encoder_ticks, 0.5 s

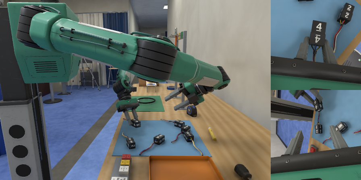R joints 73 34 -89 69 -49 100 -55, 557 -169 189, -71 43 -56, 68 20 -71, 60. L joints 75 26 -123 120 20 -40 -119, 402 -34 60, 24 -57 -79, -92 -38 0, 29. Torso joints 698. Base. Camera 293 -905 415, 14 97 -21, 99 -15 -2
2877,2433,1037,2835,1485,3190,1420,60,2905,2340,654,3411,2273,1594,697,29,698,0,0,2048

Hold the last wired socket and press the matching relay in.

2877,2433,1037,2835,1485,3190,1420,60,2846,2330,646,3352,2222,1617,701,0,698,0,0,2048
